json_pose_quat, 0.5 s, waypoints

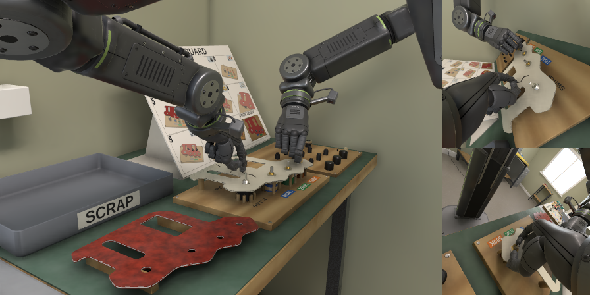R 464 -122 29, -4 5 -100, -65 75 6, 6, tips 15 27 90, 15 53 90, 5 36 58, -8 33 53, -18 33 47. L 474 59 35, 14 0 -99, -38 92 -5, 0, tips 27 -66 80, 24 -92 102, 5 -33 54, -8 -32 50, -19 -32 46. Base. Camera -68 461 273, 78 -57 -26, -59 -81 1
{"right": {"position": [0.464, -0.122, 0.029], "rotation": [0.011, 0.349, -0.937, -0.030], "gripper": 0.006, "thumb": [0.015, 0.027, 0.090], "index": [0.015, 0.053, 0.090], "middle": [0.005, 0.036, 0.058], "ring": [-0.008, 0.033, 0.053], "little": [-0.018, 0.033, 0.047]}, "left": {"position": [0.474, 0.059, 0.035], "rotation": [0.070, -0.196, 0.978, -0.014], "gripper": 0.000, "thumb": [0.027, -0.066, 0.080], "index": [0.024, -0.092, 0.102], "middle": [0.005, -0.033, 0.054], "ring": [-0.008, -0.032, 0.050], "little": [-0.019, -0.032, 0.046]}, "base": [0.000, 0.000, 0.000]}

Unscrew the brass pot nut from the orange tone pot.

{"right": {"position": [0.466, -0.124, 0.030], "rotation": [0.000, -0.050, -0.998, -0.037], "gripper": 0.000, "thumb": [0.014, 0.032, 0.088], "index": [0.015, 0.050, 0.090], "middle": [0.005, 0.036, 0.061], "ring": [-0.008, 0.034, 0.054], "little": [-0.018, 0.033, 0.049]}, "left": {"position": [0.473, 0.062, 0.024], "rotation": [0.069, -0.193, 0.979, 0.013], "index": [0.023, -0.072, 0.107], "ring": [-0.008, -0.032, 0.049], "little": [-0.018, -0.032, 0.046]}}
